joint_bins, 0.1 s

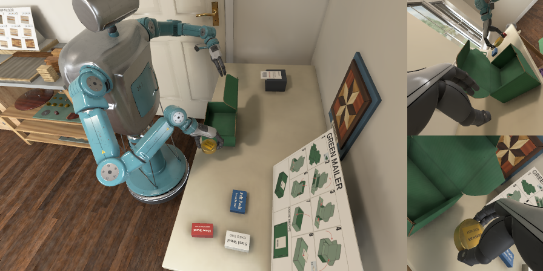R joints 42 45 -39 125 34 -83 40, 488 -199 848, 0 -1 -100, 97 22 0, 61, tips 15 10 124, 22 85 125, 4 85 125. L joints 20 68 -13 123 95 -44 -42, 466 237 918, 34 -25 -91, -37 85 -37, 46, tips 15 -16 125, 21 -78 125, 4 -78 126. Torso joints 240. Base. Camera 665 -751 1561, -22 63 -74, 97 23 -10

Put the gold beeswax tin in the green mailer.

132 113 120 126 117 118 135 121 128 128 128 128 128 128 128 128 128 128 128 128 128 128 128 128 123 128 128 128 128 128 128 128 128 128 128 128 128 128
